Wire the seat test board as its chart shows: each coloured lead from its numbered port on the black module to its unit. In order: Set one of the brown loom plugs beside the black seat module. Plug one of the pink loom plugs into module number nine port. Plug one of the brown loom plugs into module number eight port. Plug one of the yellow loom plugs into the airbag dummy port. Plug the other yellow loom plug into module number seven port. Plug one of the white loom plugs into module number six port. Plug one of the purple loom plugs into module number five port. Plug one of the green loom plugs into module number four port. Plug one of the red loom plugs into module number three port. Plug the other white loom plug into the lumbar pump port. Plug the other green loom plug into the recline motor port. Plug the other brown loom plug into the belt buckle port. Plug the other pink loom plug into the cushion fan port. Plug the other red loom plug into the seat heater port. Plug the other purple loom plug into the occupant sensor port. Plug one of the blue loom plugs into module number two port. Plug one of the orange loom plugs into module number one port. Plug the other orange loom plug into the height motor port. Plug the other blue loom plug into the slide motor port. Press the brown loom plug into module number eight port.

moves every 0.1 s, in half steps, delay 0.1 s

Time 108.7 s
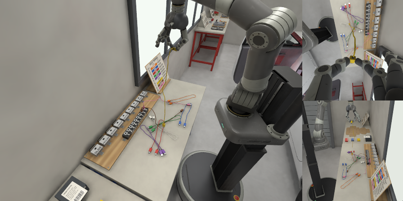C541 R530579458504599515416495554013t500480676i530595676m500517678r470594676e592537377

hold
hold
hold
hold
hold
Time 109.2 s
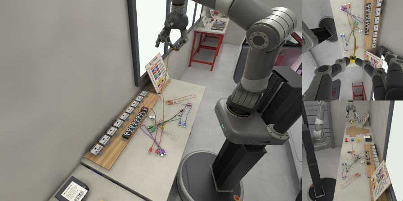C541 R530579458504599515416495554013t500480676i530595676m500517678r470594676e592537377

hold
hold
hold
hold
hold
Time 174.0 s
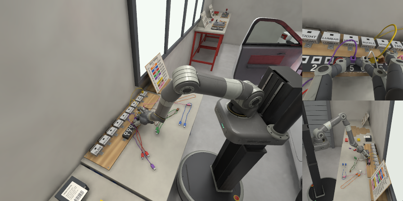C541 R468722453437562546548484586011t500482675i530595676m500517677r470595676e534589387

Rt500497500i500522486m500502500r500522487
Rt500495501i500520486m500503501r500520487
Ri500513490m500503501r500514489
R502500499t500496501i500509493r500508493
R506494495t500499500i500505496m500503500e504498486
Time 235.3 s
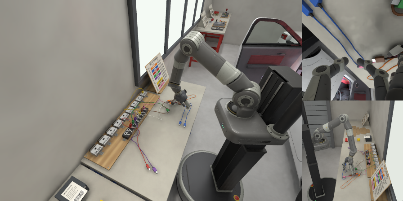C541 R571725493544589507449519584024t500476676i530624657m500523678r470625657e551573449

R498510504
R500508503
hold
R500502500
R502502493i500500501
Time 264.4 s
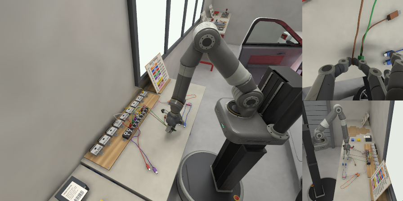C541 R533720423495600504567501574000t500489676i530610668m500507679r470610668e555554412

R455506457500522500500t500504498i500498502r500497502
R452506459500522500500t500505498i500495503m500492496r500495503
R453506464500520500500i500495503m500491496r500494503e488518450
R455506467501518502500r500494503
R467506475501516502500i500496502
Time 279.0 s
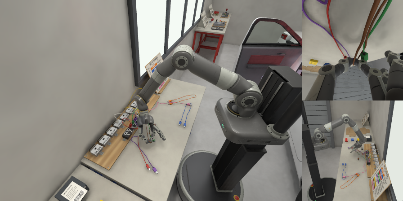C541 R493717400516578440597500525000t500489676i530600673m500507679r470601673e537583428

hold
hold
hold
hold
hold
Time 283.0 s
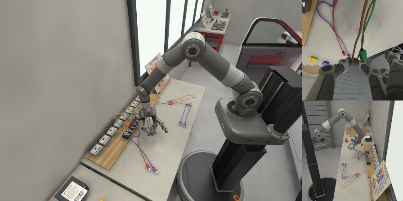C541 R496700404514585450596501528000t500489676i530600673m500507679r470601673e546566422

R508454517510496502500
R507456518510496502500t500504498m500492496
R505456519508496501500t500505498i500501500m500491496
R506458521508496501500m500492496r500501500
R505458522510496502500t500503499i500504498m500494498r500504498
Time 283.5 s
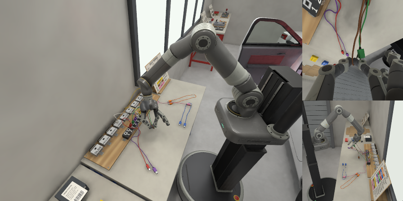C541 R498688410513590458595501531000t500489676i530601673m500507679r470601673e554556418

R505458522510498502500i500506497r500506497
R504458520510498502500i500507496r500506496e529474497
R503460523510496502500m500493497r500505497
R503460526510496502500i500503498r500504498
R502460524508496501500i500502498
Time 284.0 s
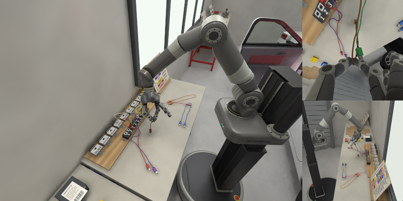C541 R499678416511593466594501533000t500489676i530608670m500507679r470607670e562548416

R502462524507496502500r500501499
R500464528508498504500t500504498i500501500m500493496r500499500
R500464528510498502500t500505498i500498501m500492496r500498501
R499464527510496502500i500495503m500491496r500496502
R497468525508498501500t500505498r500494503
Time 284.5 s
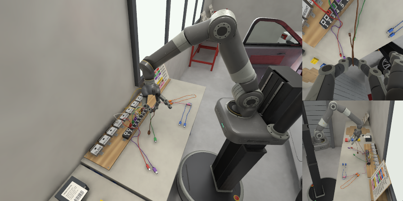C541 R500666424509596475593501536000t500489676i530608669m500507678r470609669e569543414

R498476523507498502500i500495503r500494504
R498484517504498502500i500495503r500495503
R499488511503498500500
hold
Ri500498501
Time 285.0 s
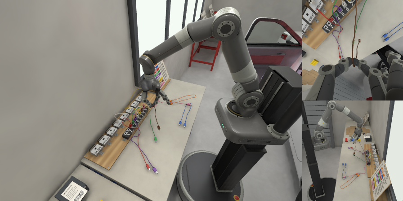C541 R499661429508598479593501538000t500489676i530602673m500507678r470601673e572541414

hold
Rr500499500
hold
hold
hold
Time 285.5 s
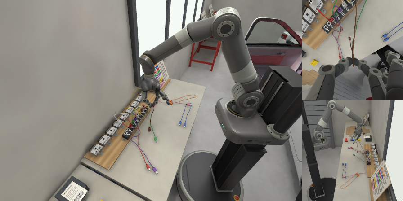C541 R499661429508598479592500538000t500489676i530600674m500507678r470600673e572541414

hold
hold
hold
hold
hold
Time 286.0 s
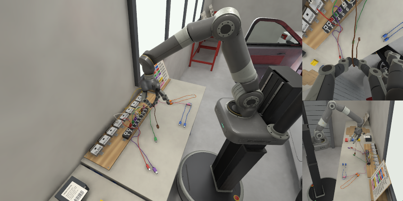C541 R499661429508598479592500538000t500489676i530600674m500507678r470600673e572541414

hold
hold
hold
hold
hold
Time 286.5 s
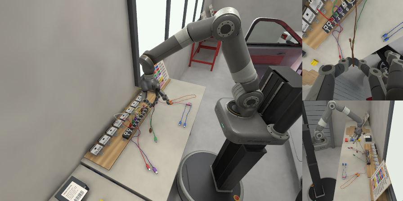C541 R499661429508598479592500538000t500489676i530600674m500507678r470600673e572541414

hold
hold
hold
hold
hold
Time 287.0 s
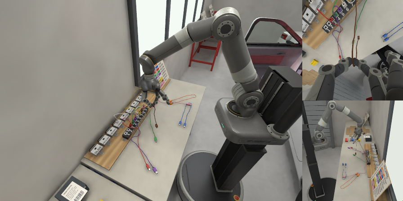C541 R499661429508598479592500538000t500489676i530600674m500507678r470600673e572541414

hold
hold
hold
hold
hold
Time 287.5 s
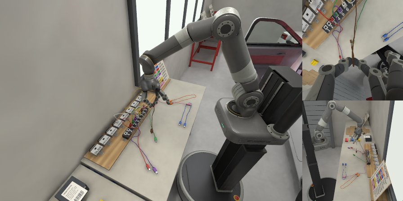C541 R499661429508598479592500538000t500489676i530600674m500507678r470600673e572541414

hold
hold
hold
hold
hold
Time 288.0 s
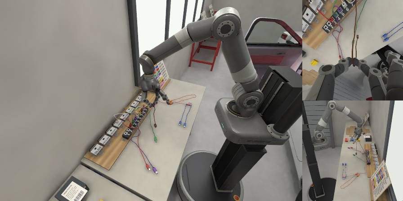C541 R499661429508598479592500538000t500489676i530600674m500507678r470600673e572541414

hold
hold
hold
hold
hold
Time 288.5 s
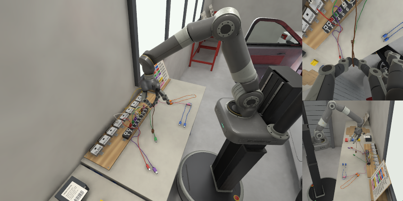C541 R499661429508598479592500538000t500489676i530600674m500507678r470600673e572541414

hold
hold
hold
hold
hold
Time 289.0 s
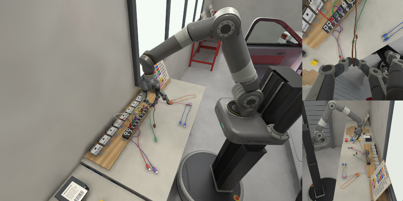C541 R499661429508598479592500538000t500489676i530600674m500507678r470600673e572541414

hold
hold
hold
hold
hold
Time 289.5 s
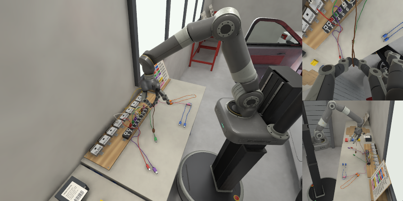C541 R499661429508598479592500538000t500489676i530600674m500507678r470600673e572541414

hold
hold
hold
hold
hold
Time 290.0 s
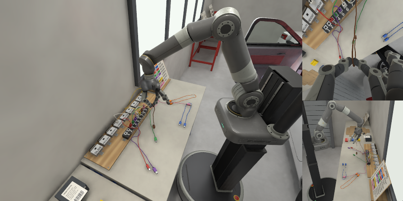C541 R499661429508598479592500538000t500489676i530600674m500507678r470600673e572541414

hold
hold
hold
hold
hold
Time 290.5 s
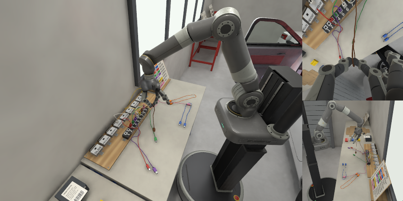C541 R499661429508598479592500538000t500489676i530600674m500507678r470600673e572541414

hold
hold
hold
hold
hold
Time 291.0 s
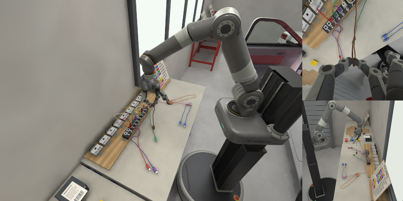C541 R499661429508598479592500538000t500489676i530600674m500507678r470600673e572541414

hold
hold
hold
hold
hold
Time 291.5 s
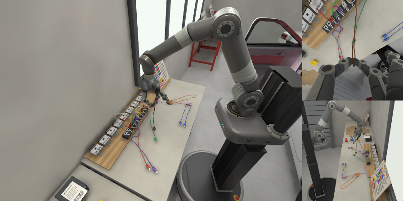C541 R499661429508598479592500538000t500489676i530600674m500507678r470600673e572541414

hold
hold
hold
hold
hold
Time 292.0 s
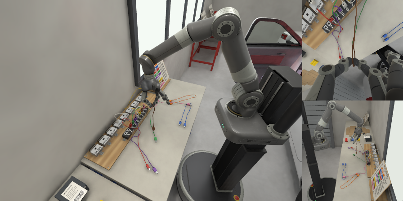C541 R499661429508598479592500538000t500489676i530600674m500507678r470600673e572541414

hold
hold
hold
hold
hold
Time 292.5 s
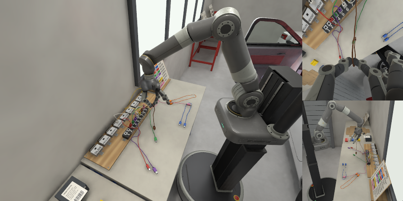C541 R499661429508598479592500538000t500489676i530600674m500507678r470600673e572541414

hold
hold
hold
hold
hold
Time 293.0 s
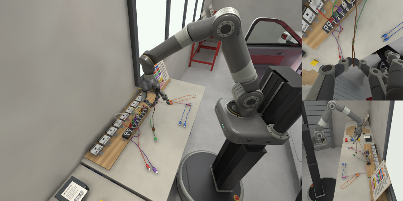C541 R499661429508598479592500538000t500489676i530600674m500507678r470600673e572541414

hold
hold
hold
hold
hold
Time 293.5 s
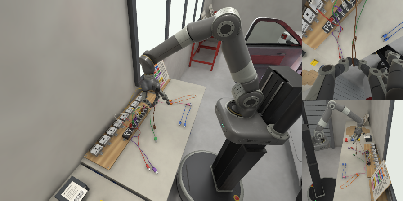C541 R499661429508598479592500538000t500489676i530600674m500507678r470600673e572541414

hold
hold
hold
hold
hold
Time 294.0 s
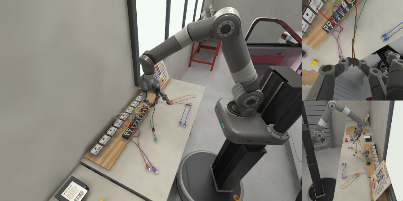C541 R499661429508598479592500538000t500489676i530600674m500507678r470600673e572541414

hold
hold
hold
hold
hold
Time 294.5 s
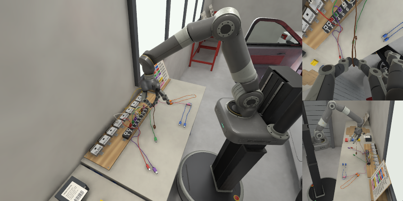C541 R499661429508598479592500538000t500489676i530600674m500507678r470600673e572541414

hold
hold
hold
hold
hold
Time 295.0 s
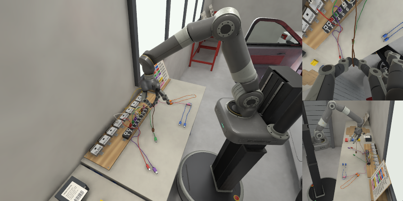C541 R499661429508598479592500538000t500489676i530600674m500507678r470600673e572541414

hold
hold
hold
hold
hold
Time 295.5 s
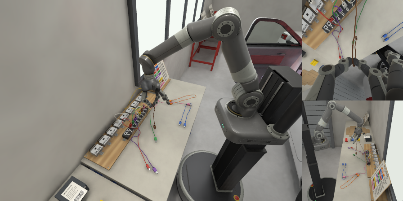C541 R499661429508598479592500538000t500489676i530600674m500507678r470600673e572541414

hold
hold
hold
hold
hold
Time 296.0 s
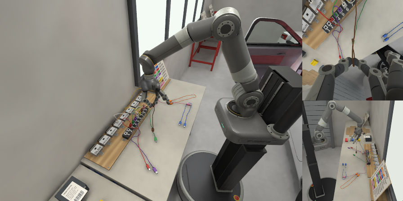C541 R499661429508598479592500538000t500489676i530600674m500507678r470600673e572541414

hold
hold
hold
hold
hold
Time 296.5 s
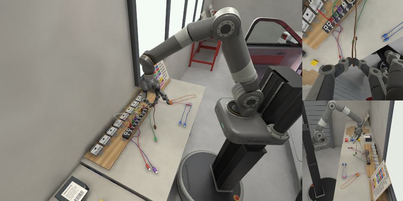C541 R499661429508598479592500538000t500489676i530600674m500507678r470600673e572541414

hold
hold
hold
hold
hold
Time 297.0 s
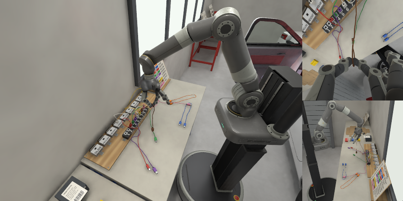C541 R499661429508598479592500538000t500489676i530600674m500507678r470600673e572541414

hold
hold
hold
hold
hold
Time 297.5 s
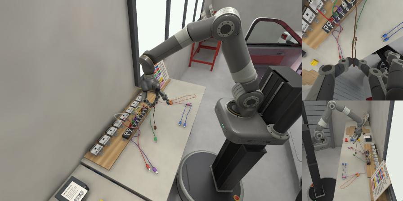C541 R499661429508598479592500538000t500489676i530600674m500507678r470600673e572541414

hold
hold
hold
hold
hold
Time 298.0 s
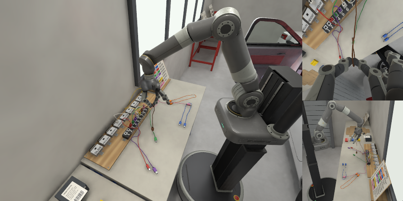C541 R499661429508598479592500538000t500489676i530600674m500507678r470600673e572541414

hold
hold
hold
hold
hold
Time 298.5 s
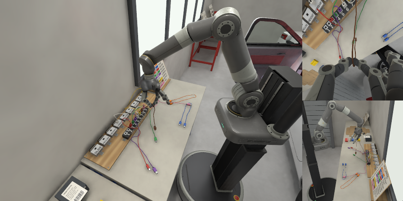C541 R499661429508598479592500538000t500489676i530600674m500507678r470600673e572541414

hold
hold
hold
hold
hold
